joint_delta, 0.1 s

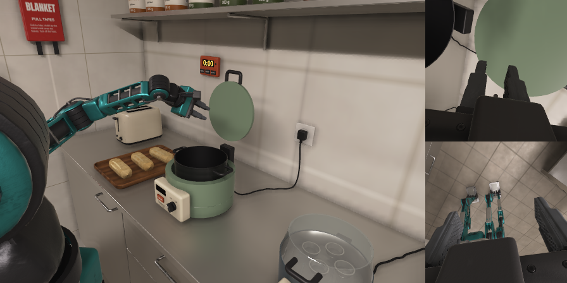R joints 142 28 -126 68 -47 101 -150, 483 -226 374, 0 0 -100, 0 -100 0, 94. L joints 140 74 -120 83 -125 71 -33, 525 622 365, 61 60 -52, 30 43 85, 26. Torso joints 232. Camera 584 -316 628, -2 93 -37, 100 4 2

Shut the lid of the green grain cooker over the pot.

L497516506501432430494500
